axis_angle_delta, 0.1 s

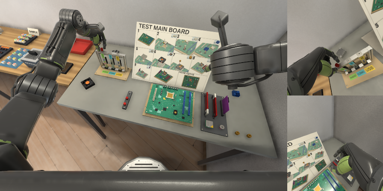R 421 -245 273, 56 9 -83, 24 -97 5, 19, tips 15 23 125, 15 70 125, 6 44 74, -10 40 66, -21 39 60. L 698 233 154, 0 1 -100, -97 24 0, 2, tips 5 -35 124, 26 -60 125, 7 -45 69, -10 -42 62, -21 -41 56. Base. Head 0 56. Camera 95 0 587, 55 0 -83, 0 -100 0

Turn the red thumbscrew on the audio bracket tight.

right position: -0.1 0.0 0.0; rotation: 0.58 -0.81 -0.01 0.1; thumb: 0.0 0.0 0.0; index: -0.1 -0.1 0.0; middle: 0.0 0.0 -0.1; ring: 0.0 0.0 0.0; little: 0.0 0.0 -0.1
left position: 0.0 0.0 0.1; gripper: 0.8; thumb: 1.1 0.4 -0.1; index: -1.0 -0.3 0.0; middle: 0.0 0.0 -0.1; little: 0.0 0.0 0.0
base: 0.0 0.0 0.0
